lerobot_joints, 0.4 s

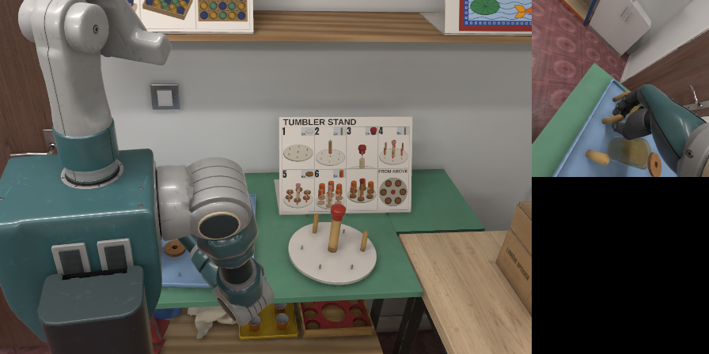R joints 13 12 -31 100 40 -76 -48, 447 37 964, 11 -3 -99, 18 98 -1, 8, tips 15 34 125, 24 57 126, 6 57 125, -10 40 66, -21 39 59. Torso joints 917. Base. Camera -535 -111 1867, 81 -18 -56, -19 -98 4
{"j1.pos": 13.5, "j2.pos": 12.4, "j3.pos": -30.9, "j4.pos": 100.2, "j5.pos": 40.0, "j6.pos": -75.5, "j7.pos": -48.2, "grip.pos": 9, "thumb_x.pos": 14.7, "thumb_y.pos": 33.7, "thumb_z.pos": 124.6, "index_x.pos": 23.7, "index_y.pos": 57.0, "index_z.pos": 125.9, "middle_x.pos": 6.0, "middle_y.pos": 56.9, "middle_z.pos": 125.4, "ring_x.pos": -9.7, "ring_y.pos": 40.0, "ring_z.pos": 66.0, "little_x.pos": -21.2, "little_y.pos": 39.0, "little_z.pos": 59.4, "t1.pos": 917.5, "forward.pos": 0.0, "left.pos": 0.0, "turn_left.pos": 0.0}

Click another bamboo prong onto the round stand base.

{"j1.pos": 13.7, "j2.pos": 12.5, "j3.pos": -30.9, "j4.pos": 101.4, "j5.pos": 40.0, "j6.pos": -76.6, "j7.pos": -47.4, "grip.pos": 0, "thumb_x.pos": 16.6, "thumb_y.pos": 45.4, "thumb_z.pos": 120.6, "index_x.pos": 22.7, "index_y.pos": 51.5, "index_z.pos": 123.7, "middle_x.pos": 6.0, "middle_y.pos": 52.5, "middle_z.pos": 123.5, "ring_x.pos": -9.7, "ring_y.pos": 40.0, "ring_z.pos": 63.1, "little_x.pos": -21.2, "little_y.pos": 39.0, "little_z.pos": 56.4, "t1.pos": 917.5, "forward.pos": 0.1, "left.pos": 0.0, "turn_left.pos": 0.0}
